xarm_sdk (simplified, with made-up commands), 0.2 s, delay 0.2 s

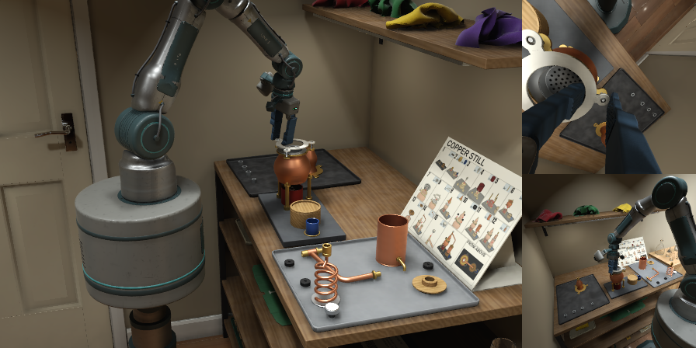R 466 240 233, -8 20 -98, -45 86 22, 39. Base. Camera -52 -1567 825, 23 90 -36, 97 -26 -2
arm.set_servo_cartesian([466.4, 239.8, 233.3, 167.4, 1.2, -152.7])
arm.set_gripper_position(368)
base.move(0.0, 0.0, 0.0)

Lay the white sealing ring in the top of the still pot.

arm.set_servo_cartesian([465.9, 240.1, 222.4, 167.4, 1.2, -152.7])
arm.set_gripper_position(313)
base.move(0.0, -0.1, 0.0)
